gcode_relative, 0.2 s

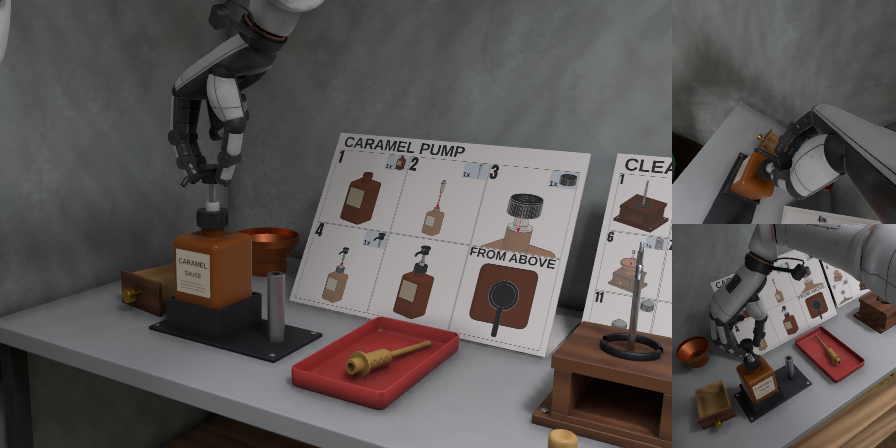R 598 22 234, 0 -1 -100, 27 96 -1, 25, tips 21 43 176, 34 87 177, 8 90 177, -15 61 79, -32 59 72. Camera -331 -547 400, 90 37 -22, 38 -92 2

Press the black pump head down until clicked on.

G91 G1 X0.0 Y0.1 Z0.0 A0.0 B0.0 C0.0 S26.2
M100 (index) 0.0 3.5 0.2
M100 (ring) 0.1 -0.8 2.4
M100 (little) -0.9 -1.4 1.5
